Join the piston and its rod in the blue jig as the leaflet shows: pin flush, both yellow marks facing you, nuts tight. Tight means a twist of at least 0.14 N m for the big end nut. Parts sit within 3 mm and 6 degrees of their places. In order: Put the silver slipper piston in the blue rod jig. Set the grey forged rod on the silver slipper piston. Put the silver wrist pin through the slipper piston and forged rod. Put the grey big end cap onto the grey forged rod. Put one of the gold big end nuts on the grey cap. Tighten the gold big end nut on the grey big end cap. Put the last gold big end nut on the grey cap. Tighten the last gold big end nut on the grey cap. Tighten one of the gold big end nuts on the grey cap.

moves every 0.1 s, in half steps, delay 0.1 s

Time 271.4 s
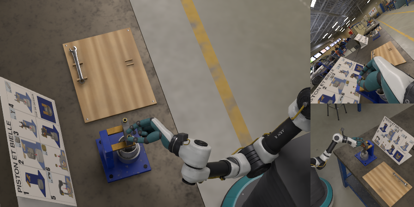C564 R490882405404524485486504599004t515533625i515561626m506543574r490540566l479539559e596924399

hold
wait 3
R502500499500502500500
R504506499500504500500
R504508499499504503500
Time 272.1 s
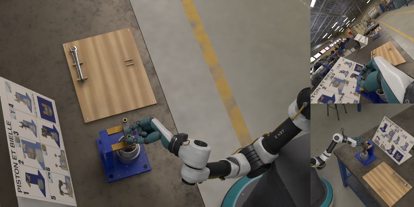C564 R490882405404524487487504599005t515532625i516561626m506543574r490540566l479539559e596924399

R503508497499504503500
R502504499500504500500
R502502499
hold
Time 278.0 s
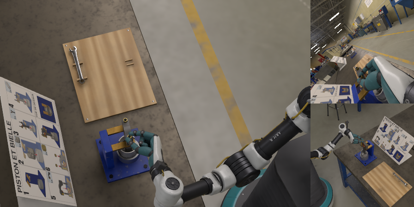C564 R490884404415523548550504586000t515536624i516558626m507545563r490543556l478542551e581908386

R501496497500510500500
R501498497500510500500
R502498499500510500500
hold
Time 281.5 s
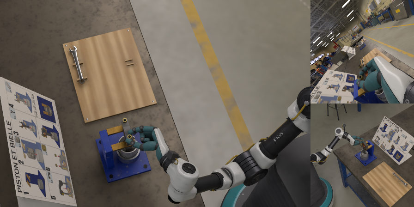C564 R490884404405523521522504597009t516529624i515563625m507543566r490542558l478540553e591918390

Rr500499503
R504496499m500500504r500500502l500500503
R502488499m500500502l500500502
R506478500499500498500t500495500i500507500m500500502r500500502
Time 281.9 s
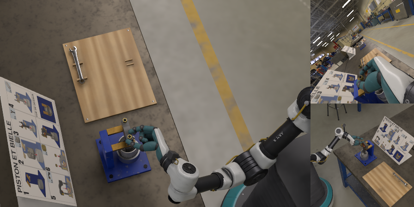C564 R490884404405524521522504597009t515529625i515564625m507543571r490541562l478540557e590917390

R525474507498494486500i500506500m500500502r500500502
R545478514499490470500r500500502l501500501
R558486520499488460500i500501500m499501502r500500502
R560492521497486456500l501500501
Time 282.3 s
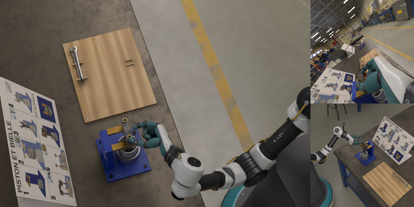C564 R497880407410541515517502599016t515525625i515570625m507543573r490541565l479540559e591917388

R561498523496486454500
R560498521499486455500r500499501
R550498517500488463500
R537498511500492472500
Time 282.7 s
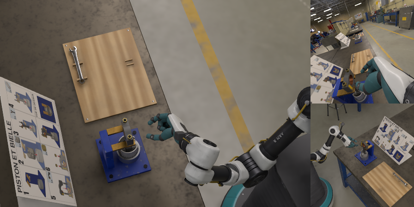C564 R508882411423564506508500600017t515524625i515570625m506543574r490540566l479539559e589916388

R523498508499496481500
R515496505500498489500
hold
R506496500
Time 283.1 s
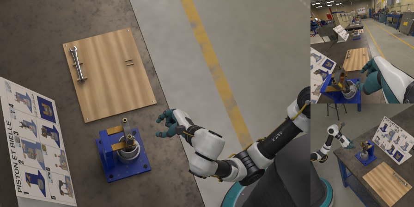C564 R513882412432573503504500600017t515524625i515570625m506543574r490540566l479539559e587915389

R504496499500500500500
hold
hold
hold
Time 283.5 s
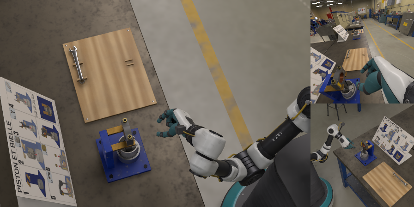C564 R513882412432573503504500600017t515524625i515570625m506543574r490540566l479539559e587914389

hold
hold
hold
hold
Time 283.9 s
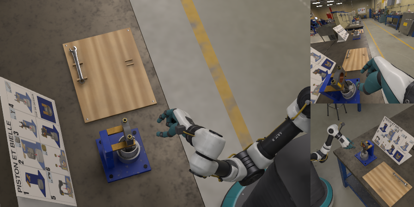C564 R513882412432573503504500600017t515524625i515570625m506543574r490540566l479539559e587914389

done
